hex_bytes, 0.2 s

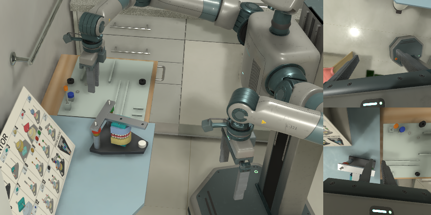R -211 1145 1443, -3 100 1, 25 0 97, 28. L 224 1066 954, 0 100 0, -19 0 98, 128. Base. Camera 1319, 2 65 76, 100 -3 0

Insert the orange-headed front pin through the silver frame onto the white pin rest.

9FF92B8BA8028417B1C73800800800800800800000800800800
